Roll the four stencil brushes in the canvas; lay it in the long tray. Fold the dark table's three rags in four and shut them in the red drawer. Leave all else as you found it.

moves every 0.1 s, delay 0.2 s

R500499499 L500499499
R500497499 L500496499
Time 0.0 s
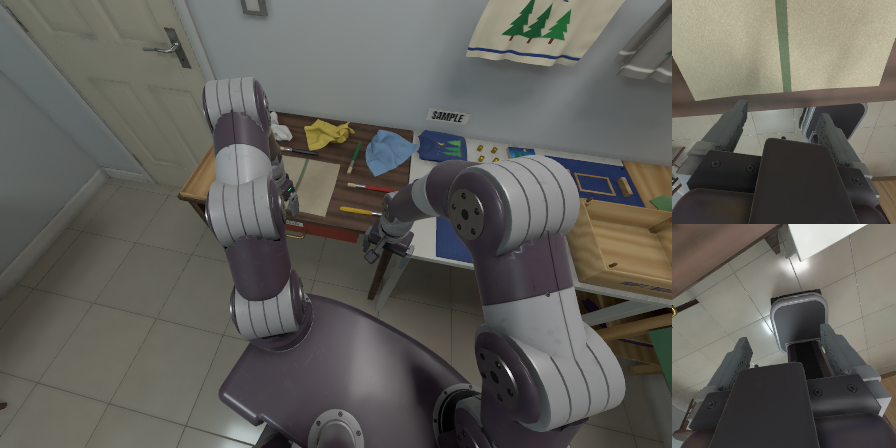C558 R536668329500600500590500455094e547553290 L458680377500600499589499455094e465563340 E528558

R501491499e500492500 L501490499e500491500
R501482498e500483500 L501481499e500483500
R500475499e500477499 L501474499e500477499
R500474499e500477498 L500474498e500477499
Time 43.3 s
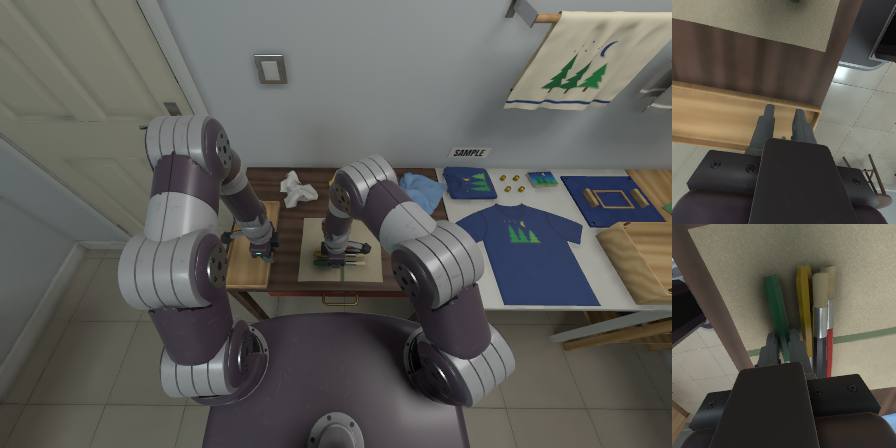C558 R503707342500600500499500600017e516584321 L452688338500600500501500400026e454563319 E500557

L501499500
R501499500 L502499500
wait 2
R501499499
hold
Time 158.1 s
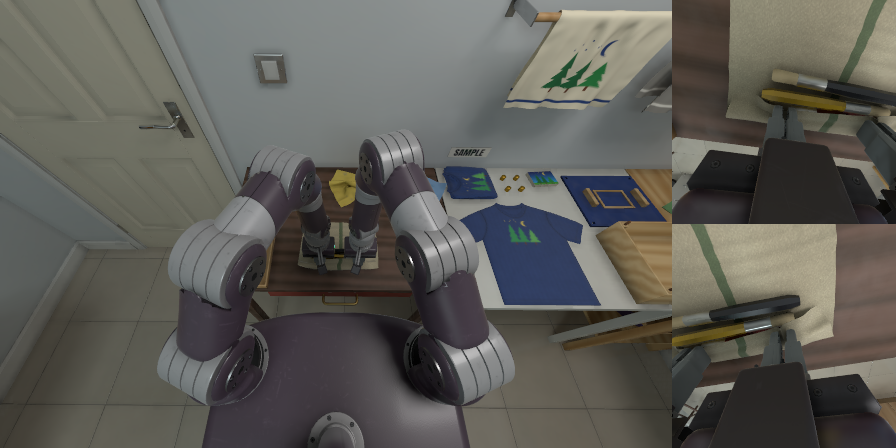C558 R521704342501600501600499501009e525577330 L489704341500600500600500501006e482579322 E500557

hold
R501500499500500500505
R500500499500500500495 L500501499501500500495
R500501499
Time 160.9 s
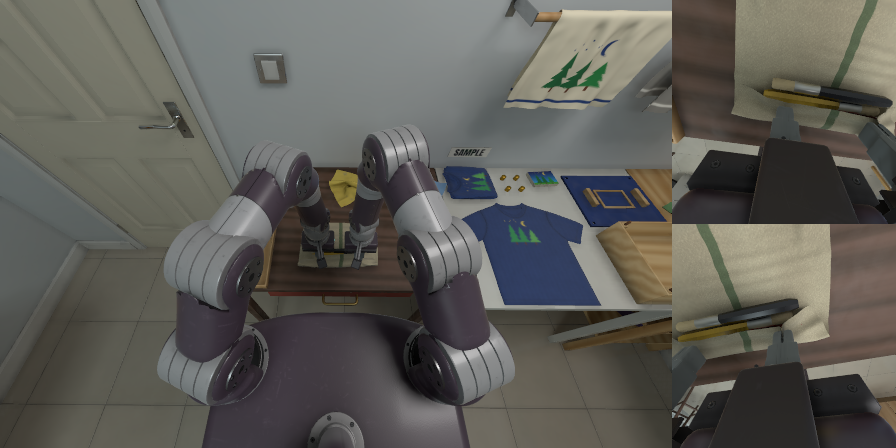C558 R521700345501600501600499501002e526574329 L489700344500600501600500501000e481577321 E500557

hold
hold
hold
R500501500 L500501499
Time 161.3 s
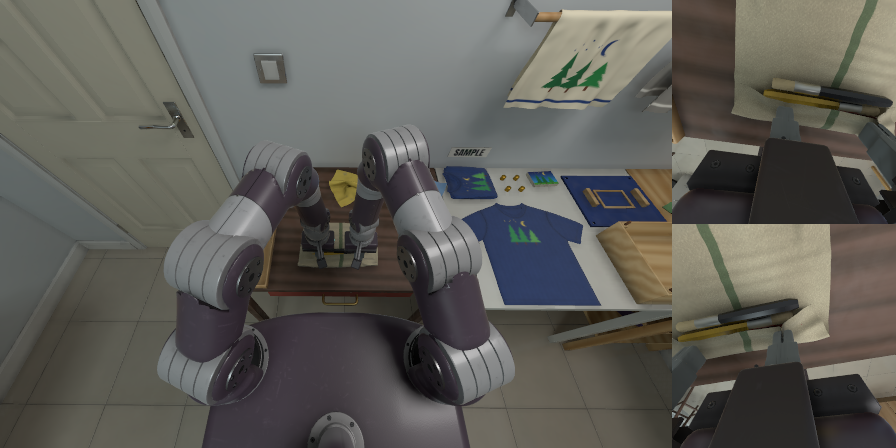C558 R521700345501600501600499501002e526574329 L489700344500600501600500501000e481577321 E500557

R500502500 L500503498
R500504499 L500505497
R500505498 L500506497
R500505499 L500505498
R500503500 L500504498
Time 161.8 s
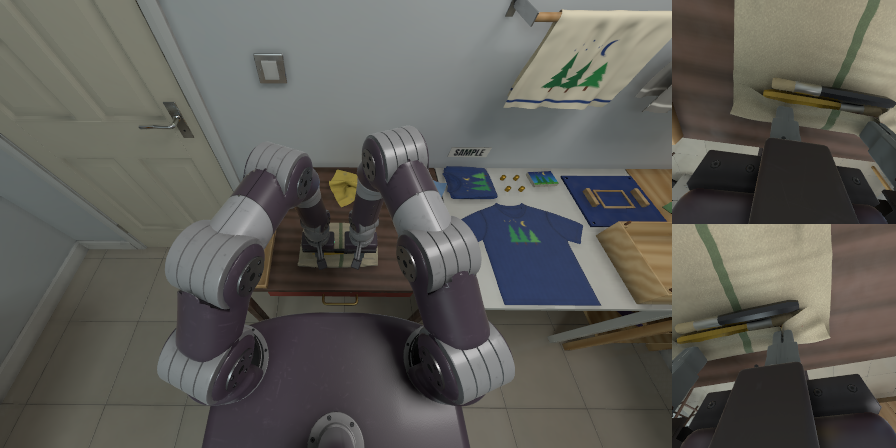C558 R521701345501600501600499501002e526575329 L489701343500600501600500501000e481578321 E500557

hold
hold
hold
hold
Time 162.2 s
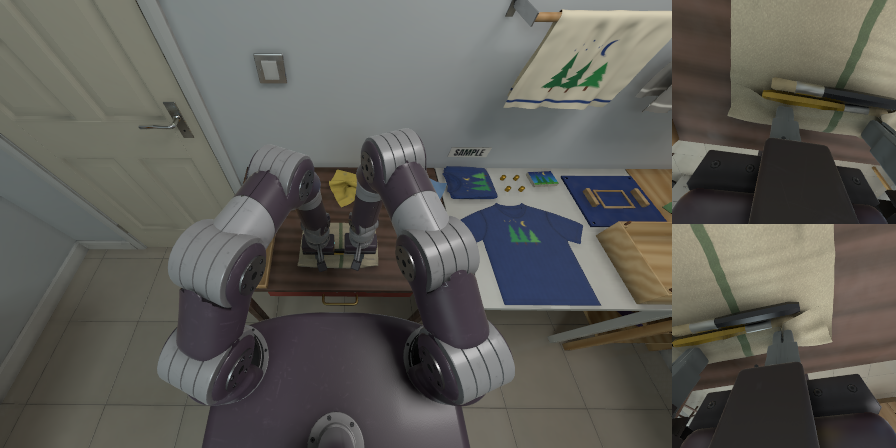C558 R521703345501600501600499501002e526577330 L489703343500600501600500501000e482579322 E500557

hold
hold
R500500499
L500500499
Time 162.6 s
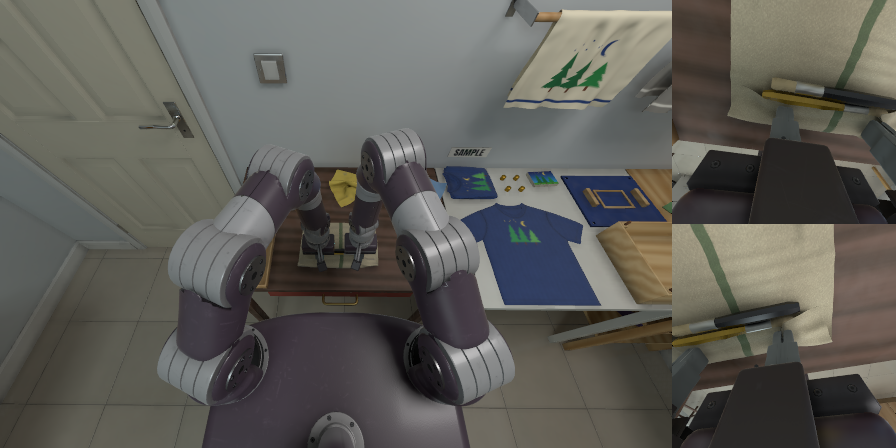C558 R521703345501600501600499501002e526577330 L489703343500600501600500501000e482579322 E500557

R500500499
R500500499 L500501499
R500501499 L500501500
R500501500 L500500501
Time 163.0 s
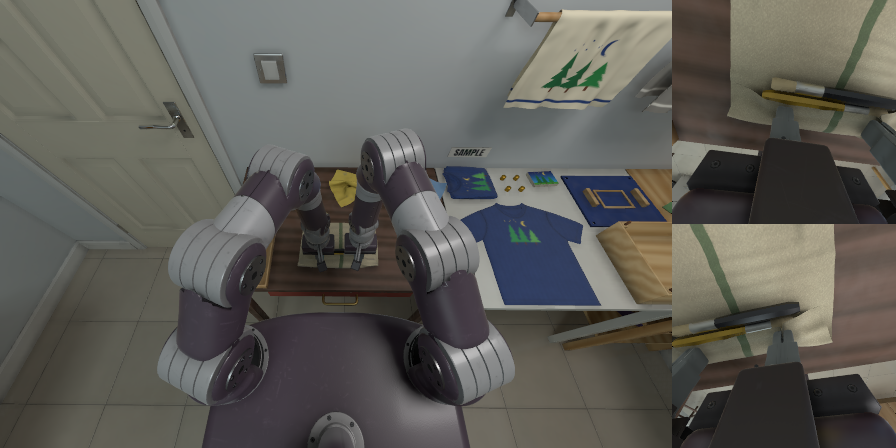C558 R521703345501600501600499501002e526577330 L489703343500600501600500501000e482579322 E500557

R500501502 L500500503
R500500504 L500501505
R500500506 L500500506
R500501508 L500500508
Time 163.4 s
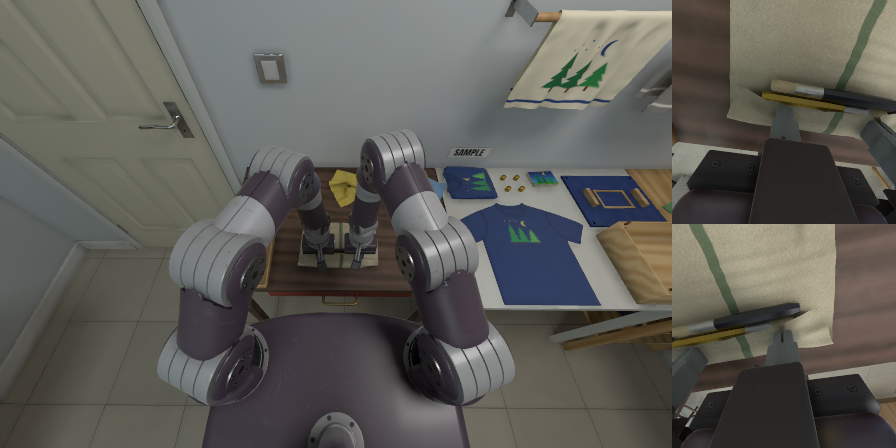C558 R521703345501600501600499501002e526578331 L489704344500600501600500501000e481580322 E500557

R500500510 L500500511
R500500511 L500500511
R501500511 L500500512
R501500511 L500500512
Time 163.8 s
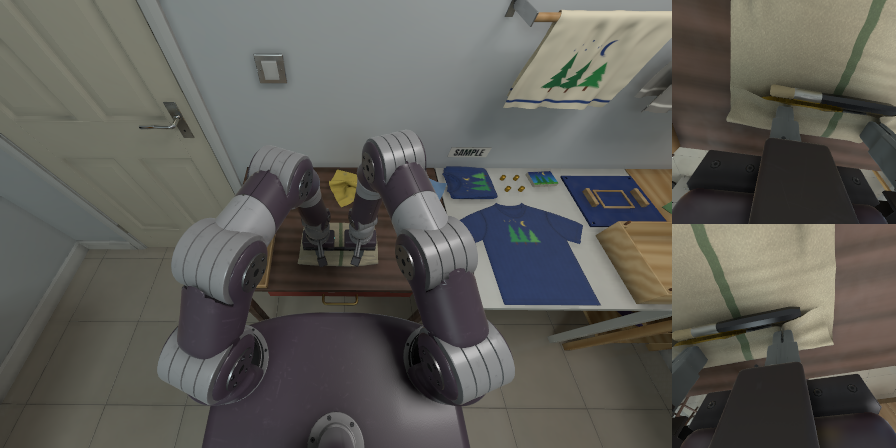C558 R521703349501600500600499501002e527578332 L489704348500600501600500501000e481581324 E500557

R500500512 L501500513
R500500512 L500500512
R500500512 L500500512
R501499511 L500500512
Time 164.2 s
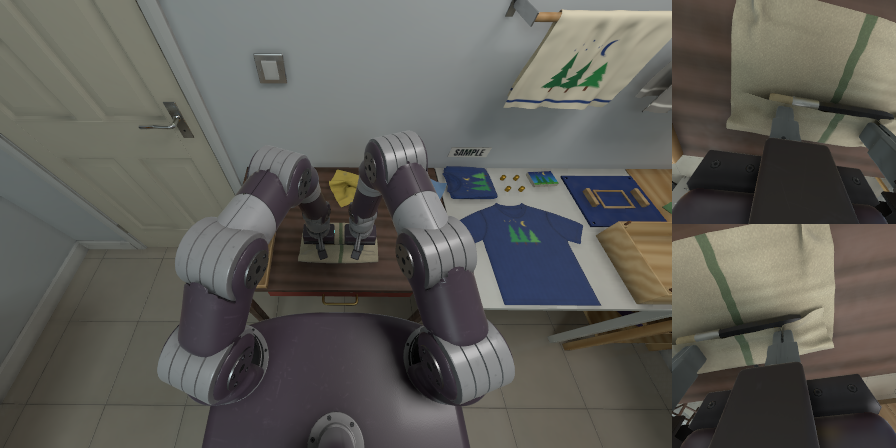C558 R521704354501600500600499501002e528580332 L489704353500600501600500501000e480582325 E500557

R501499510 L500500511
R500500509 L500500509
R500500507 L500500508
R500500505 L500500506
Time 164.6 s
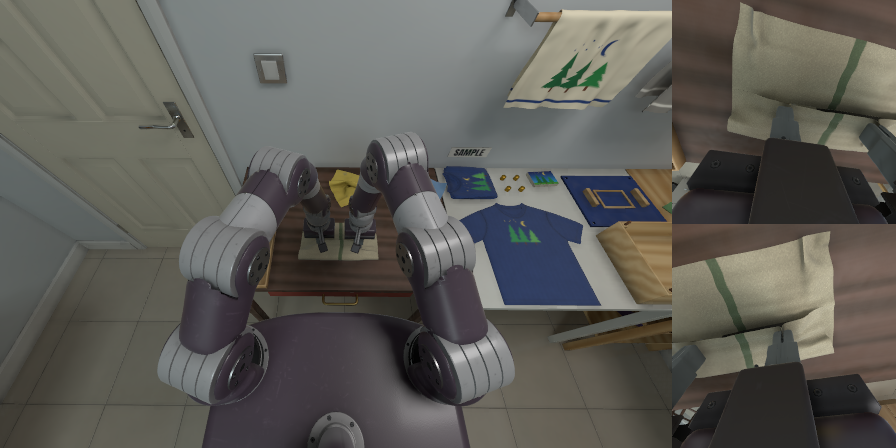C558 R521704359501600500600499501002e529581333 L489704358500600500600500501000e479584327 E500557

R500500503 L500500504
R500500502 L500499502
hold
hold
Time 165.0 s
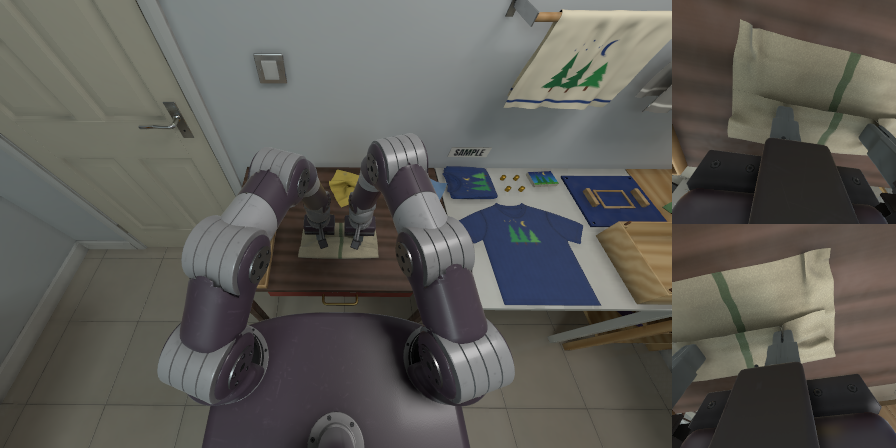C558 R521704361501600501600499501002e529582334 L489704361500600500600500501000e479585328 E500557

hold
hold
R501500499500500500510
R502500499
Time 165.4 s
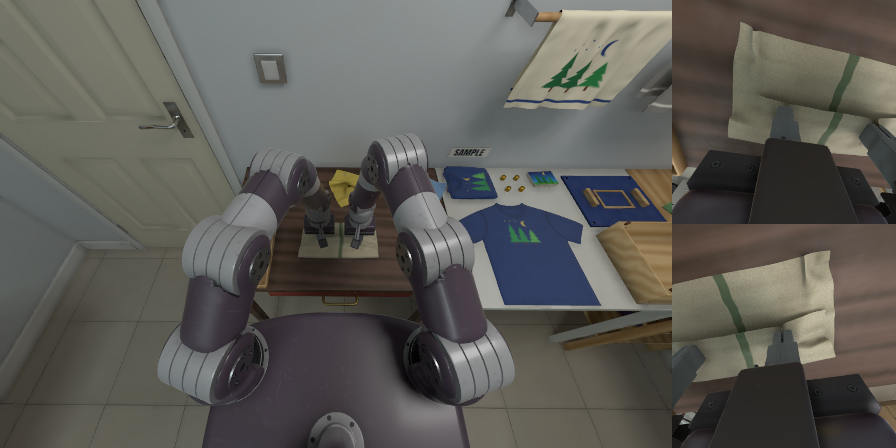C558 R521704362501600501600499501002e529582334 L489704361500600501600500501000e479585328 E500557

R503500499
R503500498500500500505
hold
R502500499500500500506
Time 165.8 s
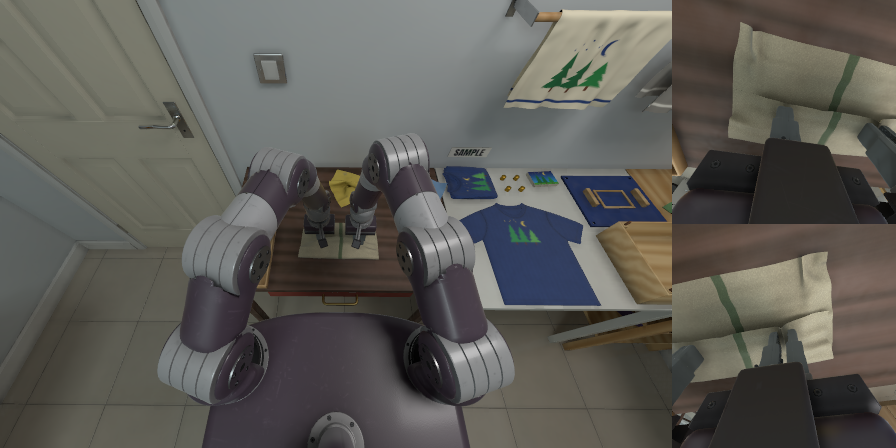C558 R522704362501600501600499501017e530582334 L489704361500600501600500501000e479585328 E500557

R503500499
hold
hold
R501500499
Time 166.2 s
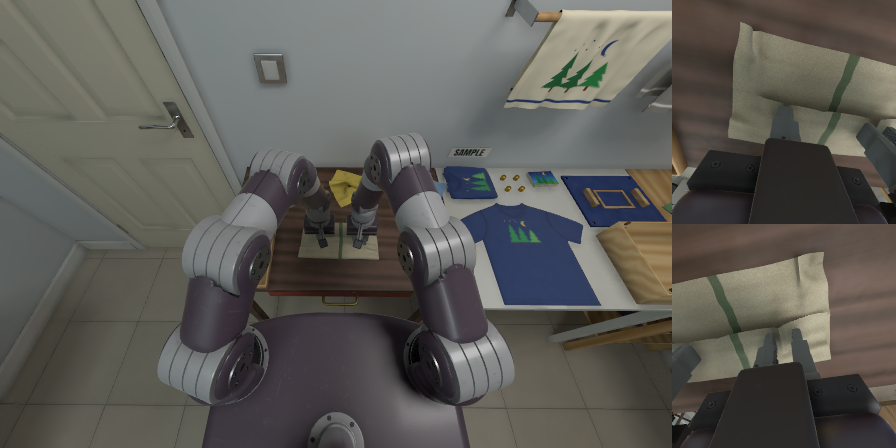C558 R523704362501600501600499501023e530582334 L489704361500600501600500501000e479585328 E500557

hold
hold
hold
hold
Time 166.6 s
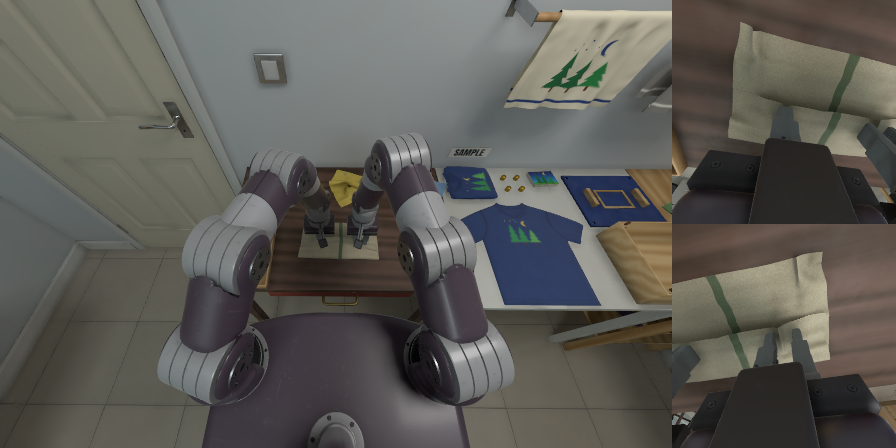C558 R523704362501600501600499501023e531582334 L489704361500600501600500501000e479585328 E500557

R500496499 L500496499
R500492499 L500492499
R499487498 L501487498
R498484496500500500497 L501483496500500501515
R498483493 L500482493
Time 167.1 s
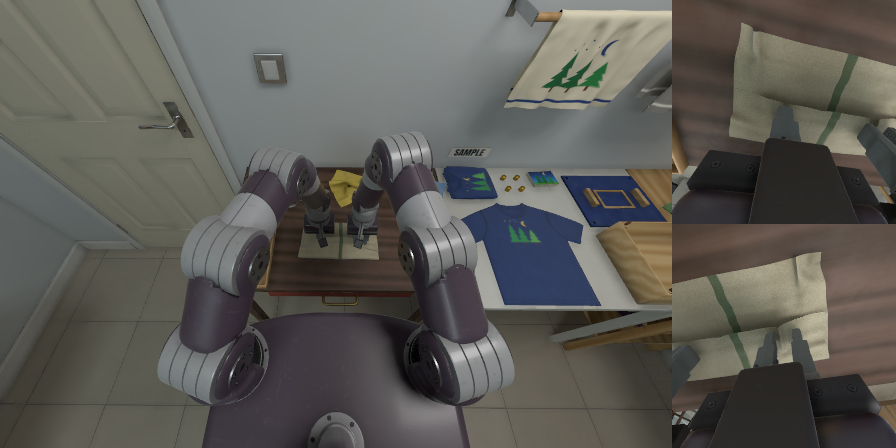C558 R523702361501600501600499501023e531581334 L489703361500600501600500501000e479584327 E500557

R498486490 L500485490500500500506
R498491490 L500491490
R498495493 L500496492
R499498496 L500498496
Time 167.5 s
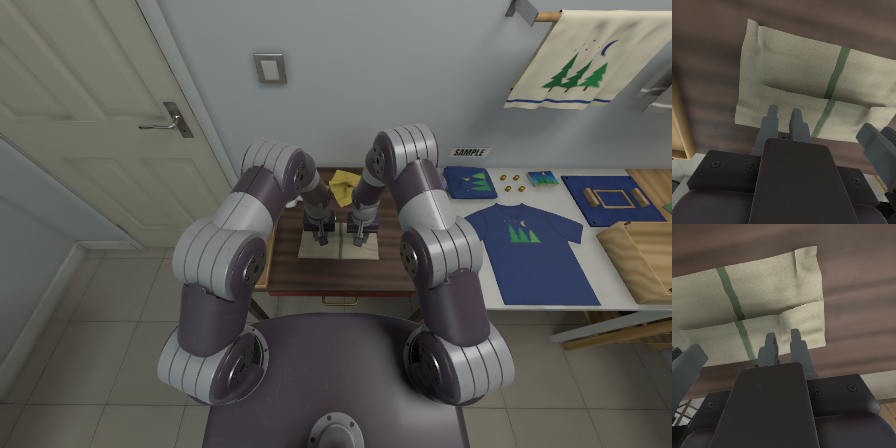C558 R522696359501600501600499501020e531575331 L489696359500600501600500501018e479578325 E500557

R500499498
hold
hold
R500501497 L500501496
